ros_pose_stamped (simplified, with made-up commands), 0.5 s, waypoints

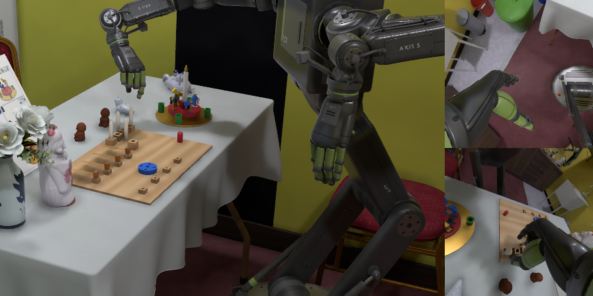R 433 -415 867, 0 0 -100, -42 91 0, 26, tips 15 18 124, 15 75 125, 6 43 74, -10 40 66, -21 39 59. L 142 430 1029, -47 -32 -82, -68 -47 57, 96, tips 15 12 123, 21 -106 124, 4 -106 125, -13 -107 122, -28 -104 102. Base. Camera 721 1685 1635, -24 -88 -41, -97 24 6
right_pose: {position: {x: 0.4335, y: -0.4146, z: 0.8674}, orientation: {x: 0.214, y: -0.977, z: 0.000, w: 0.002}}
right_gripper: {position: 0.0259}
right_thumb: {thumb_x: 0.0152, thumb_y: 0.0183, thumb_z: 0.1240}
right_index: {index_x: 0.0148, index_y: 0.0753, index_z: 0.1252}
right_middle: {middle_x: 0.0064, middle_y: 0.0432, middle_z: 0.0738}
right_ring: {ring_x: -0.0103, ring_y: 0.0403, ring_z: 0.0661}
right_little: {little_x: -0.0212, little_y: 0.0392, little_z: 0.0594}
left_pose: {position: {x: 0.1418, y: 0.4299, z: 1.0292}, orientation: {x: 0.846, y: -0.443, z: -0.139, w: 0.261}}
left_gripper: {position: 0.0960}
left_thumb: {thumb_x: 0.0151, thumb_y: 0.0120, thumb_z: 0.1231}
left_index: {index_x: 0.0211, index_y: -0.1057, index_z: 0.1242}
left_middle: {middle_x: 0.0040, middle_y: -0.1062, middle_z: 0.1253}
left_ring: {ring_x: -0.0125, ring_y: -0.1069, ring_z: 0.1215}
left_little: {little_x: -0.0281, little_y: -0.1044, little_z: 0.1022}
base: {forward: 0.0000, left: 0.0000, turn_left: 0.000}

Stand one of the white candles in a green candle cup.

right_pose: {position: {x: 0.4438, y: -0.4086, z: 0.8500}, orientation: {x: 0.214, y: -0.977, z: 0.001, w: -0.001}}
right_gripper: {position: 0.0264}
right_thumb: {thumb_x: 0.0153, thumb_y: 0.0181, thumb_z: 0.1240}
right_index: {index_x: 0.0150, index_y: 0.0758, index_z: 0.1248}
right_middle: {middle_x: 0.0064, middle_y: 0.0435, middle_z: 0.0735}
right_ring: {ring_x: -0.0104, ring_y: 0.0399, ring_z: 0.0657}
right_little: {little_x: -0.0215, little_y: 0.0393, little_z: 0.0595}
left_pose: {position: {x: 0.1416, y: 0.4298, z: 1.0293}, orientation: {x: 0.847, y: -0.443, z: -0.138, w: 0.261}}
base: {forward: 0.0000, left: 0.0001, turn_left: 0.000}
